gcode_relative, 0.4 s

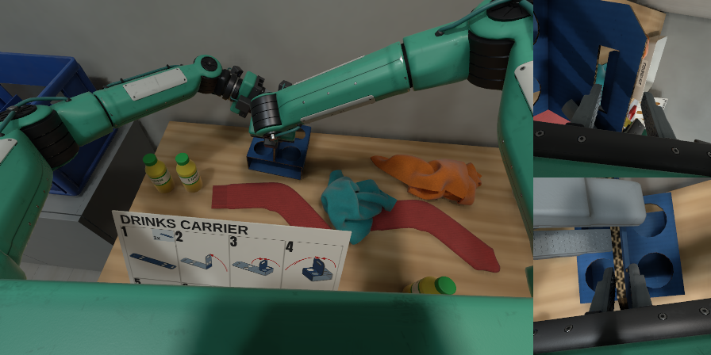R 631 -7 133, 51 -9 -86, -16 -99 0, 18. L 667 -12 194, -13 -89 -43, -6 -43 90, 50. Base. Camera 128 3 681, 55 2 -83, 3 -100 0

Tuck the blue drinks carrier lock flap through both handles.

T1 G91 G1 X4.3 Y0.0 Z0.3 A-1.4 B-7.6 C0.1 S17.7
T2 G91 G1 X-9.8 Y1.5 Z0.3
